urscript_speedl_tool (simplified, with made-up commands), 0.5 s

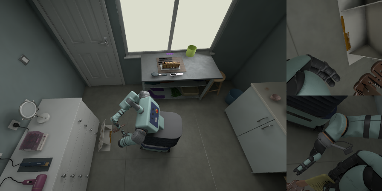R -393 1531 553, -34 92 18, 59 36 -72, 0, tips 13 33 104, 19 45 105, 4 46 105. L -372 1700 564, -63 1 77, 19 -97 17, 30, tips 13 -18 104, 18 -60 105, 3 -61 105. Base. Camera 1996, -3 82 57, 100 4 0

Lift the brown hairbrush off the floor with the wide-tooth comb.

right: speedl(in_tool([0.000, 0.000, 0.000, 0.00, 0.00, 0.00]), a=5)
right: rq_move(255)
right: set_thumb([0.000, 0.000, 0.000])
right: set_index([0.000, 0.000, 0.000])
right: set_middle([0.000, 0.000, 0.000])
left: speedl(in_tool([-0.009, 0.003, 0.061, 0.01, -0.01, 0.01]), a=5)
left: rq_move(158)
left: set_thumb([0.000, 0.000, 0.000])
left: set_index([0.000, 0.000, 0.000])
left: set_middle([0.000, 0.000, 0.000])
set_base([0.000, 0.000, 0.000])
